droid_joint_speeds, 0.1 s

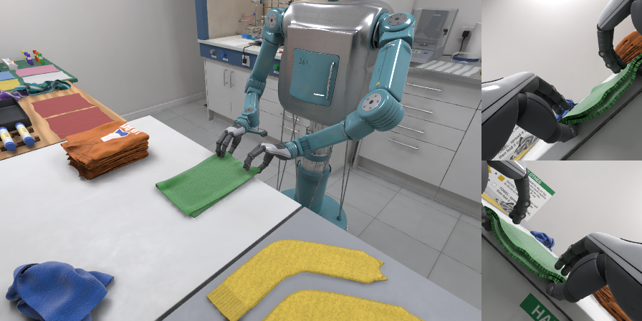R joints 13 19 -43 95 -59 -29 80, 525 -76 832, 67 17 -72, 70 17 69, 26, tips 15 26 125, 21 68 125, 4 67 125. L joints 63 23 -121 89 -48 -78 129, 528 62 841, 77 -19 -61, -59 14 -79, 30, tips 15 -23 125, 21 -66 126, 4 -69 125. Torso joints 331. Base. Camera 1078 594 1364, -58 -61 -54, -72 69 0

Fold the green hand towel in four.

[-0.07, -0.03, 0.07, -0.01, -0.26, 0.08, 0.18, 0.81, 0.000, 0.015, 0.000, 0.000, -0.013, 0.000, 0.000, -0.016, 0.000, 0.03, 0.03, 0.02, 0.08, 0.09, 0.05, -0.07, 0.81, -0.003, -0.022, 0.000, 0.000, 0.023, 0.000, 0.000, 0.016, 0.000, 0.000, 0.000, 0.000, 0.00]
